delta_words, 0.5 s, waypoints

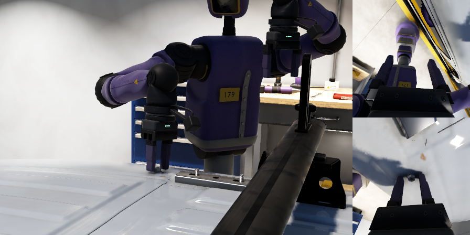R -33 284 924, -4 99 -11, -66 -11 -74, 30. L 246 104 1082, 0 100 0, -91 0 -41, 68. Camera 1295, 0 20 98, 100 -2 0

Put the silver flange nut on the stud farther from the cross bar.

R left 1 close 30 L right 0 tipaway 0
